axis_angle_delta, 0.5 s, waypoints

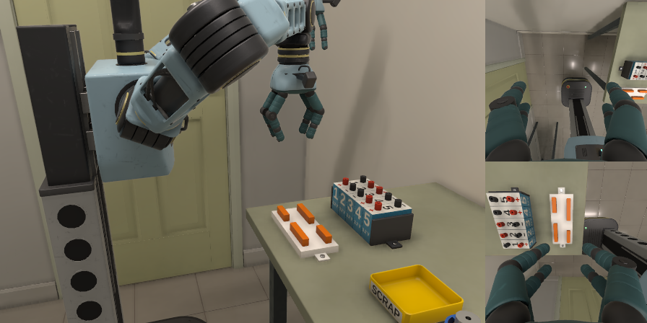R 349 -226 218, 0 0 -100, -100 1 0, 46, tips 19 -31 131, 19 31 131, -19 31 131, -19 -31 131. L 549 151 360, 0 0 -100, 0 -100 0, 112, tips 19 66 131, 19 -66 131, -19 -66 131, -19 66 131. Base. Camera 55 -945 434, 24 91 -34, 96 -26 -2

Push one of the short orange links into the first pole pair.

right position: -1.0 2.2 -14.8; gripper: 4.6; thumb: 0.0 0.0 0.0; index: 0.0 0.0 -0.1; middle: 0.0 0.0 0.0; ring: 0.0 0.0 -0.1
left position: 0.0 0.0 0.0; rotation: -0.63 -0.77 0.01 0.1
